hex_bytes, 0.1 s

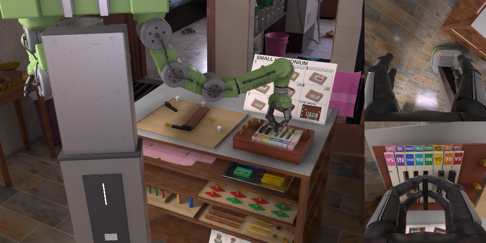R 382 817 1549, -1 100 -3, -86 0 51, 7, tips 19 -11 146, 18 11 146, -18 11 146, -18 -11 146. L -668 704 1734, 0 100 0, 100 0 2, 126, tips 18 74 147, 18 -74 147, -18 -74 147, -18 74 147. Base. Camera 1715, -2 45 89, 100 4 0

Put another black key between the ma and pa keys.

80A8008087F37F4800FFF800800800800800800800800800800800800800800800800800800000800800800800800800800800800800800800800800800
